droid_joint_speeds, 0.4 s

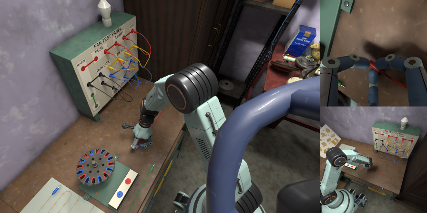R joints 25 28 115 38 41 37, 396 -103 20, 6 35 -94, -6 -94 -35, 12, tips 0 -16 132, 11 5 132, -11 6 132. Torso joints 265. Base. Camera 140 236 852, 26 -58 -77, -88 -46 5

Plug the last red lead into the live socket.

[0.09, -0.34, 0.39, 1.03, -0.35, -0.24, 1.00, 0.000, 0.000, 0.000, -0.003, 0.001, -0.002, 0.000, 0.000, 0.000, 0.000, 0.000, 0.000, 0.000]
